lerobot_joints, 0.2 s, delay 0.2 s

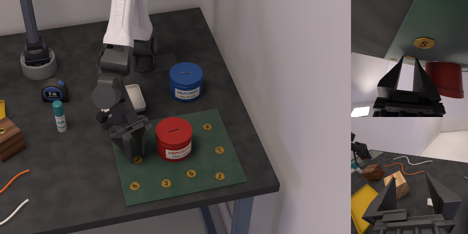R joints -61 15 137 65 16 54, 301 -379 119, 77 60 -22, 61 -79 -3, 75. L joints 24 4 132 10 118 34, 409 211 18, 65 23 -73, -34 94 0, 30. Camera 1356 94 1136, -68 16 -72, 23 97 0
{"right_j1.pos": -61.3, "right_j2.pos": 15.1, "right_j3.pos": 136.8, "right_j4.pos": 64.9, "right_j5.pos": 15.7, "right_j6.pos": 53.8, "right_grip.pos": 100, "left_j1.pos": 23.7, "left_j2.pos": 4.1, "left_j3.pos": 132.0, "left_j4.pos": 9.5, "left_j5.pos": 118.0, "left_j6.pos": 34.5, "left_grip.pos": 40}

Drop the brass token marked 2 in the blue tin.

{"right_j1.pos": -61.3, "right_j2.pos": 15.1, "right_j3.pos": 136.8, "right_j4.pos": 64.9, "right_j5.pos": 15.7, "right_j6.pos": 53.8, "right_grip.pos": 100, "left_j1.pos": 23.5, "left_j2.pos": 4.4, "left_j3.pos": 131.1, "left_j4.pos": 9.8, "left_j5.pos": 118.6, "left_j6.pos": 34.6, "left_grip.pos": 40}
